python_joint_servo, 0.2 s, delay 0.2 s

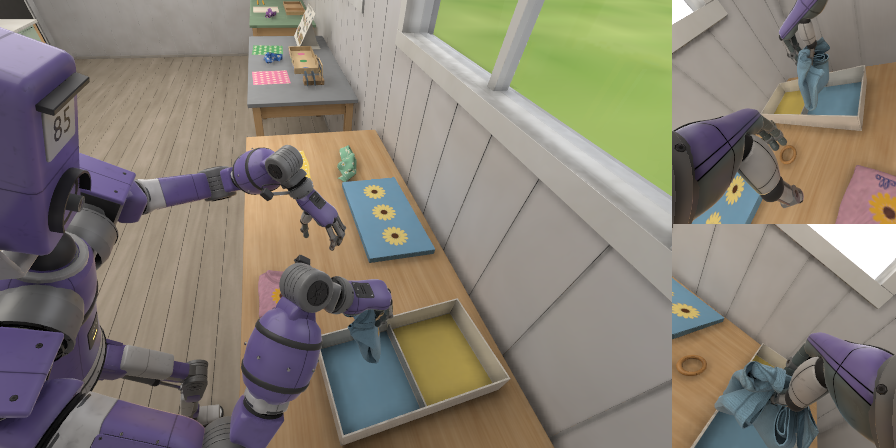R joints 83 20 -39 101 23 -91 37, 623 -74 236, 21 1 -98, 97 10 21, 4, tips 17 31 126, 22 50 125, 8 50 127, -13 47 122. L joints 82 43 -34 105 66 -87 5, 546 165 223, 0 0 -100, -79 61 0, 66, tips 15 -6 124, 21 -87 126, 4 -87 125, -12 -88 122. Torso joints 422. Base. Camera 458 -400 841, 16 70 -70, 98 -19 4
right.servo_j([1.455, 0.352, -0.686, 1.771, 0.406, -1.595, 0.646])
right.gripper.move(0.004)
right.move_thumb(0.017, 0.031, 0.126)
right.move_index(0.022, 0.050, 0.125)
right.move_middle(0.008, 0.050, 0.127)
right.move_ring(-0.013, 0.047, 0.122)
left.servo_j([1.426, 0.744, -0.594, 1.839, 1.159, -1.518, 0.090])
left.gripper.move(0.066)
left.move_thumb(0.015, -0.006, 0.124)
left.move_index(0.021, -0.087, 0.126)
left.move_middle(0.004, -0.087, 0.125)
left.move_ring(-0.012, -0.088, 0.122)
torso.move(0.422)
base.move(0.000, 0.000, 0.000)

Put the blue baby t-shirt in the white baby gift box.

right.servo_j([1.408, 0.413, -0.651, 1.703, 0.395, -1.397, 0.580])
right.gripper.move(0.000)
right.move_thumb(0.019, 0.069, 0.110)
right.move_index(0.018, 0.030, 0.116)
right.move_middle(0.005, 0.038, 0.120)
right.move_ring(-0.012, 0.047, 0.121)
left.servo_j([1.469, 0.670, -0.629, 1.762, 1.136, -1.510, 0.054])
left.move_ring(-0.012, -0.087, 0.122)
